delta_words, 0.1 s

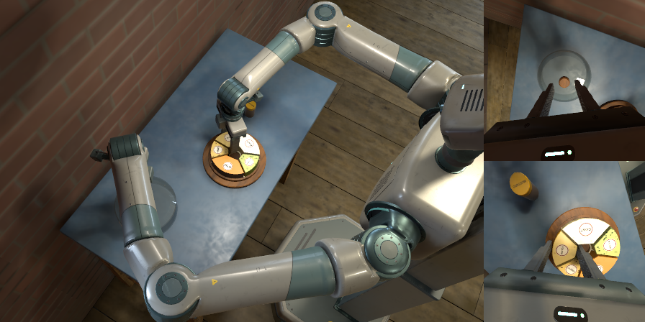R 46 1210 673, 0 100 0, 38 0 -93, 64. L -198 1122 445, 0 100 0, 8 0 100, 54. Camera 1255, 6 89 44, 100 -7 0

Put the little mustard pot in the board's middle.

R up 10 open 7 L right 0
